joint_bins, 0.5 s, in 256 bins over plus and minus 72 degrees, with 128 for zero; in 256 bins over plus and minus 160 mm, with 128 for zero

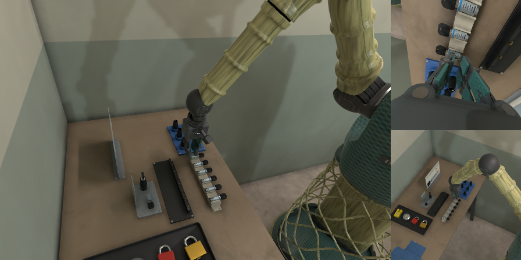R joints 142 6 -23 113 3 -29 82, 628 -485 55, -4 -13 -99, 96 -28 -1, 16. Torso joints 543. Base. Camera 1059 39 676, -51 -60 -61, -80 59 9

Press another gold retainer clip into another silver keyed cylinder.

129 128 128 127 128 126 128 18 128 128 128 128
